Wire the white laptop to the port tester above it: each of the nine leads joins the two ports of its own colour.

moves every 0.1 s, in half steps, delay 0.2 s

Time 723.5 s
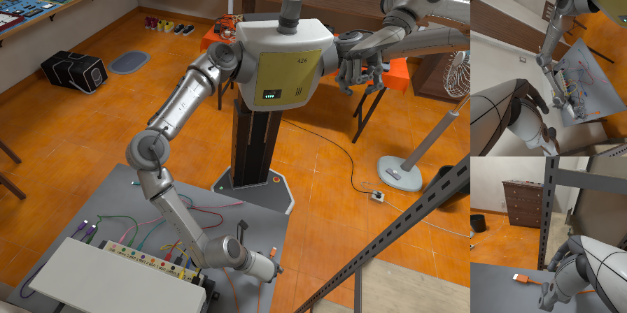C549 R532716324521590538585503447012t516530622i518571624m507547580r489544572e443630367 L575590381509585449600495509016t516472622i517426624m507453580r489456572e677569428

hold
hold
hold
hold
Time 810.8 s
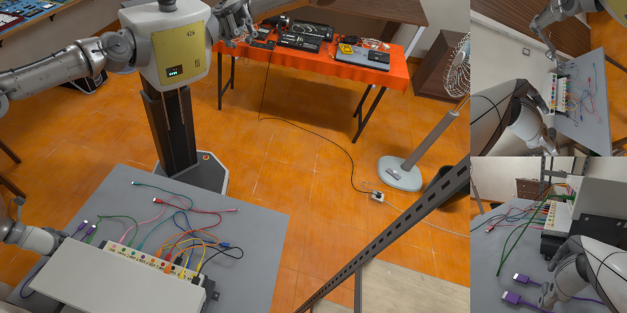C549 R367717342519590540587503451011t516531622i518571624m507547580r489543571e337608389 L505587432531586460587492549017t516472623i517426624m507453580r489456571e579571510

R502498501
hold
R504496502
hold
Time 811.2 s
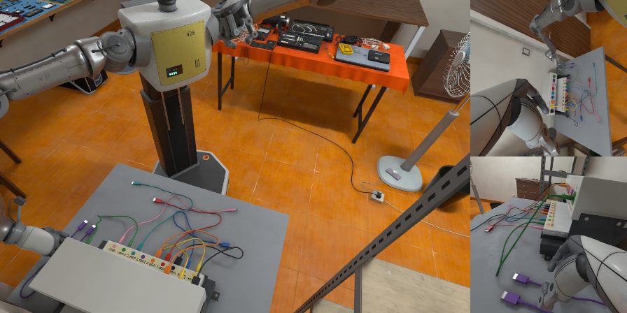C549 R367717341519590540587503451011t516531622i518571624m507547580r489543571e337608389 L505587431531586460587492549017t516472623i517426624m507453580r489456571e579571510

hold
hold
R511508520500500504500
R519518540503502508500
R528530555505504509500
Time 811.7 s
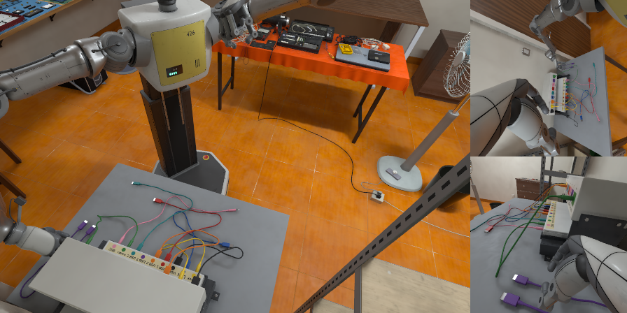C549 R368717341519590540587503451011t516531622i518571624m507547580r489543571e337608389 L505587431531586460587492549017t516472623i517426624m507453580r489456571e579571510

R526536554505504509500
R518538537
R509532515
R500518504
